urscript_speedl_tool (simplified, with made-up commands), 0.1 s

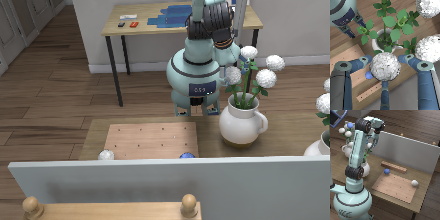R 207 534 853, 28 93 23, 49 6 -87, 68, tips 0 -42 147, 36 21 147, -37 21 147. Base. Camera 930, -4 63 78, 100 6 0

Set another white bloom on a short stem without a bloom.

speedl(in_tool([0.000, 0.000, 0.000, 0.00, 0.00, 0.00]), a=5)
rq_move(117)
set_thumb([0.000, -0.026, 0.000])
set_index([0.021, 0.008, 0.001])
set_middle([-0.017, 0.009, 0.001])
set_base([0.000, 0.000, 0.00])
